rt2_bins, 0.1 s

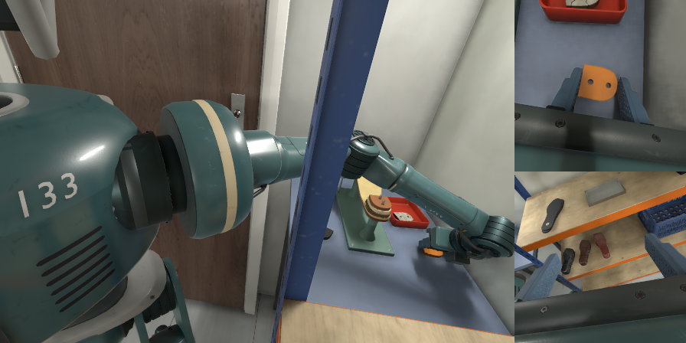R 301 -263 393, 61 66 -43, 72 -69 -5, 110. L 175 789 18, -46 43 -78, 70 72 -2, 46. Base. Camera 347 116 496, -73 46 -50, 49 87 7

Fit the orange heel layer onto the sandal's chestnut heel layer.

0 128 128 128 128 128 128 0 128 128 134 128 128 128 171 128 128 128
